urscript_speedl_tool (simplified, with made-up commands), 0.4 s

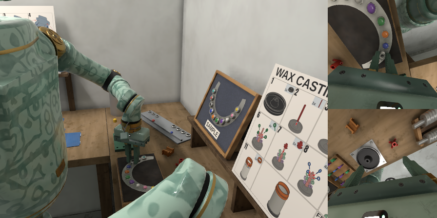R 35 432 252, 0 100 0, -6 0 -100, 110. L -104 519 770, -1 100 -1, -94 0 35, 17. Base. Camera 1394, 0 39 92, 100 -1 0

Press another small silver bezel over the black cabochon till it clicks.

right: speedl(in_tool([0.000, 0.000, 0.000, 0.00, 0.00, 0.00]), a=5)
right: rq_move(0)
left: speedl(in_tool([0.003, 0.004, 0.000, 0.00, 0.00, 0.00]), a=5)
left: rq_move(255)
set_base([0.000, 0.000, 0.000])
